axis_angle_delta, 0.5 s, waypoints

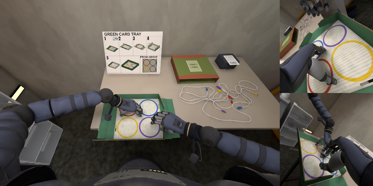R 324 -89 902, 26 48 -84, 40 74 55, 46, tips 15 17 124, 21 77 126, 4 77 125, -12 78 122, -28 80 109. L 422 54 815, 1 -2 -100, -1 100 -2, 96, tips 15 11 123, 21 -105 124, 4 -106 125, -13 -107 122, -28 -103 103. Base. Head 0 54. Camera 121 -1 1463, 58 0 -81, 0 -100 0

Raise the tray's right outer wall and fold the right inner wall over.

right position: -0.3 -2.1 0.0; rotation: -0.04 -0.02 1.00 5.4; gripper: 4.5; thumb: 0.0 0.0 0.0; index: 0.0 0.0 0.0; middle: 0.0 0.0 0.0; ring: 0.0 0.0 0.0; little: 0.0 0.0 0.0
left position: -0.2 0.4 -1.0; rotation: 0.92 0.38 -0.03 1.8; gripper: 8.7; thumb: 0.0 -0.3 0.1; index: 0.0 0.0 0.0; middle: 0.0 0.5 0.3; little: 0.0 -0.1 -0.1
base: 0.0 0.0 0.0
